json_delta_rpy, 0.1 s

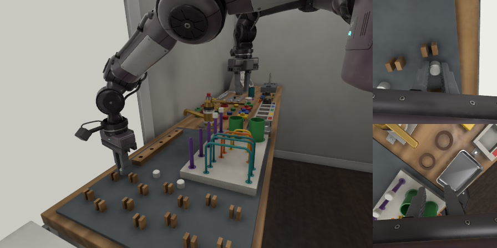R 406 -306 190, 1 0 -100, -70 -71 0, 30. L 650 151 23, 0 0 -100, 97 -26 0, 19. Base. Camera 249 496 327, 44 -83 -33, -89 -45 -5

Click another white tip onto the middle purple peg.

{"left": {"position": {"x": -0.1, "y": -1.2, "z": 8.0}, "grip": 0.00}}
